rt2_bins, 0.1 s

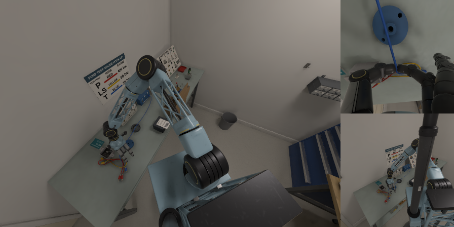R 450 431 65, -15 11 -98, -83 -56 7, 0, tips 0 -14 157, 30 101 174, 0 9 160, -30 97 176. Base. Camera 9 176 986, 56 -23 -80, -38 -93 0

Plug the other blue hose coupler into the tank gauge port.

0 128 126 140 128 128 128 255 128 128 128 128 127 129 128 126 127 128 127 128 128 128 128
